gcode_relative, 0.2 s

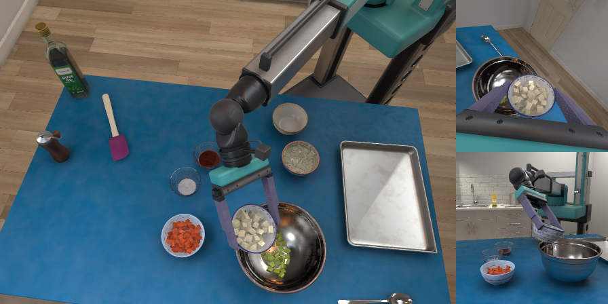R 907 394 1069, 25 71 -66, 96 -9 26, 113. Camera 1079 508 1826, -29 -36 -89, -79 62 0

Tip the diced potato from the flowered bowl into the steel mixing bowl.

G91 G1 X0.9 Y15.9 Z-1.8 A-2.4 B-2.7 C0.2 S102.9
